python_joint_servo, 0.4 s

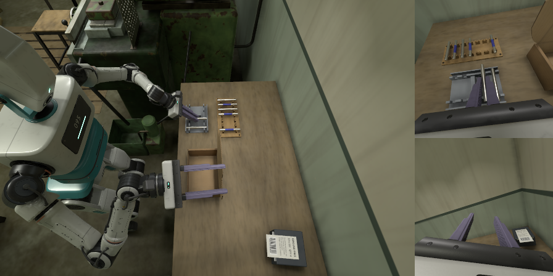R joints 47 32 -19 119 16 -68 -123, 645 -230 378, 99 10 -7, 6 -89 -45, 60. L joints 39 44 -46 119 -152 84 53, 552 219 59, 65 0 -76, 1 -100 0, 11. Torso joints 334. Base. Camera 599 -436 965, 1 51 -86, 100 -2 0
right.servo_j([0.815, 0.555, -0.334, 2.074, 0.283, -1.193, -2.153])
right.gripper.move(0.060)
left.servo_j([0.686, 0.771, -0.796, 2.077, -2.652, 1.469, 0.918])
left.gripper.move(0.011)
torso.move(0.334)
base.move(0.000, 0.000, 0.000)

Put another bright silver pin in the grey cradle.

left.servo_j([0.630, 0.771, -0.821, 2.047, -2.711, 1.399, 0.930])
left.gripper.move(0.008)
